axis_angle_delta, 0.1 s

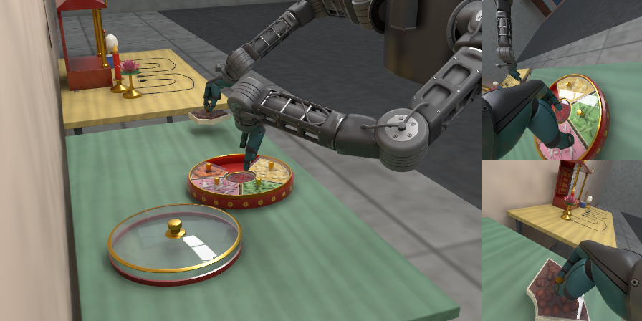R 449 -649 88, 34 2 -94, 20 -98 5, 3, tips 15 33 124, 16 59 125, 6 44 67, -10 41 59. L 498 -47 119, 17 -10 -98, 54 84 1, 33, tips 15 -14 124, 15 -80 125, 6 -43 74, -10 -40 66. Base. Camera 903 1156 648, -28 -88 -38, -95 31 -3

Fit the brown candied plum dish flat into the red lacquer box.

right position: 0.3 5.5 2.1; rotation: 0.13 0.10 0.99 3.0; gripper: 0.0; thumb: 0.1 1.3 -0.4; index: 0.2 -1.3 -0.5; middle: 0.0 0.0 -0.2; ring: 0.0 0.1 -0.2
left position: 3.1 2.2 0.0; rotation: -0.41 -0.30 0.86 16.8; gripper: 3.3; thumb: 0.0 0.0 0.0; index: 0.0 0.0 0.0; middle: 0.0 0.0 0.0; ring: 0.0 0.0 0.0
base: 0.0 0.0 0.0
